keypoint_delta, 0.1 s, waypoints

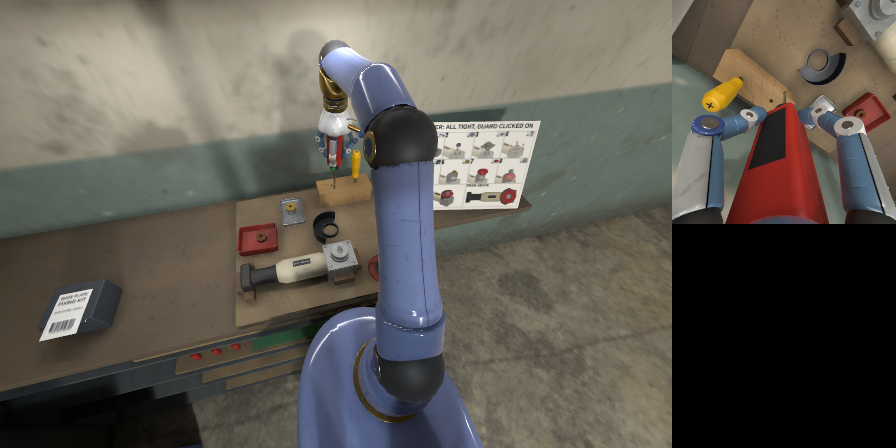R -3 454 612, -1 100 1, -92 -1 -39, 40, tips 0 -31 145, 22 13 146, -24 15 146. Base. Head -14 52. Camera 697, 0 78 62, 100 0 0

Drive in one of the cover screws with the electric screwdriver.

R521500401491499463513499532t500532484i462480473m537476473 B500500500 E499500
